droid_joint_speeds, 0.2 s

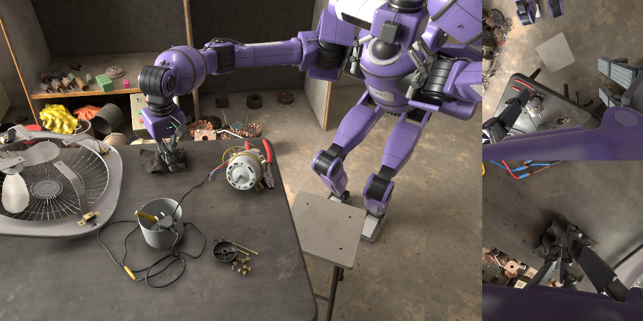R joints 120 72 -52 65 83 -106 130, 777 -338 740, 0 0 -100, 94 -34 0, 4. L joints 168 71 -68 106 -48 115 -97, 479 93 1006, 0 0 -100, 0 100 0, 128. Torso joints 107. Camera 1259 302 1433, -58 -46 -67, -62 78 0

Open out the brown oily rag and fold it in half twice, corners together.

[-0.10, 0.15, 0.05, 0.17, 0.06, 0.01, -0.86, 0.95, 0.00, 0.00, 0.00, 0.00, 0.00, 0.00, 0.00, 0.00, 0.000]
